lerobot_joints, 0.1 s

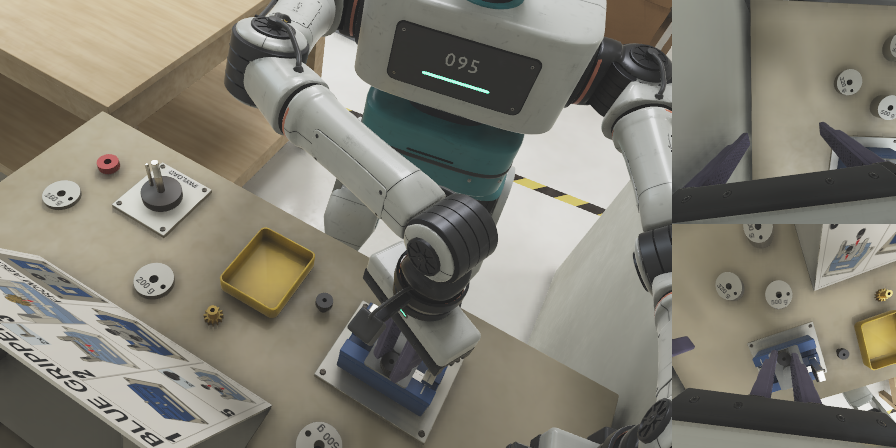R joints 104 -3 -95 57 -75 93 -82, 519 42 95, 0 0 -100, -62 -79 0, 24. L joints 85 15 -46 42 53 -113 17, 626 241 99, 0 0 -100, 0 -100 0, 128. Torso joints 239. Camera 811 6 702, -60 -13 -79, -34 93 10
{"right_j1.pos": 103.8, "right_j2.pos": -2.9, "right_j3.pos": -95.4, "right_j4.pos": 56.8, "right_j5.pos": -75.1, "right_j6.pos": 92.6, "right_j7.pos": -82.5, "right_grip.pos": 19, "left_j1.pos": 85.1, "left_j2.pos": 15.3, "left_j3.pos": -46.1, "left_j4.pos": 42.2, "left_j5.pos": 52.9, "left_j6.pos": -113.1, "left_j7.pos": 17.2, "left_grip.pos": 100, "t1.pos": 239.2}

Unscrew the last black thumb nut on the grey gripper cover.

{"right_j1.pos": 102.9, "right_j2.pos": -2.8, "right_j3.pos": -93.7, "right_j4.pos": 56.6, "right_j5.pos": -76.8, "right_j6.pos": 93.6, "right_j7.pos": -108.8, "right_grip.pos": 0, "left_j1.pos": 85.1, "left_j2.pos": 15.2, "left_j3.pos": -46.2, "left_j4.pos": 42.1, "left_j5.pos": 52.9, "left_j6.pos": -113.0, "left_j7.pos": 17.2, "left_grip.pos": 100, "t1.pos": 239.2}
